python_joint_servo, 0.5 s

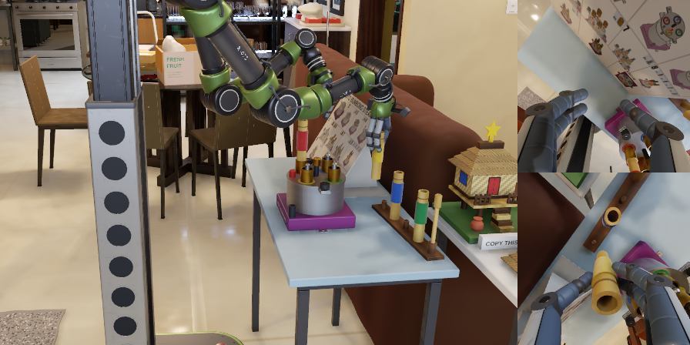R joints -28 32 73 13 -69 159, 625 98 975, -3 -3 -100, -66 -75 4, 24, tips 0 -21 144, 12 20 146, -12 19 147. L joints 27 8 114 39 -104 123, 490 359 1009, 0 1 -100, 70 -72 -1, 45, tips 0 32 146, 12 -30 147, -12 -31 147. Torso joints 709. Base. Camera 103 -1560 1501, 9 94 -34, 100 -9 1
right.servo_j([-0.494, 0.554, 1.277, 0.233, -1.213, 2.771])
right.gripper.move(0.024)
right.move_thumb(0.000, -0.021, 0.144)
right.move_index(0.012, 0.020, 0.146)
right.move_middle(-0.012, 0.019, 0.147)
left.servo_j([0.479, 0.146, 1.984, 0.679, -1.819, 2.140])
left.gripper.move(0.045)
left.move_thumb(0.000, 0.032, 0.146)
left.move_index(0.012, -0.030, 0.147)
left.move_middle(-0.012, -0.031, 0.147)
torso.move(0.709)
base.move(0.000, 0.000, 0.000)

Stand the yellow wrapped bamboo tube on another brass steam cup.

right.servo_j([-0.469, 0.332, 1.848, 0.421, -1.581, 2.760])
right.gripper.move(0.009)
right.move_thumb(0.000, -0.006, 0.138)
right.move_index(0.012, 0.007, 0.142)
right.move_middle(-0.012, 0.005, 0.142)
left.servo_j([0.478, 0.147, 1.983, 0.678, -1.818, 2.139])
left.move_middle(-0.012, -0.032, 0.147)
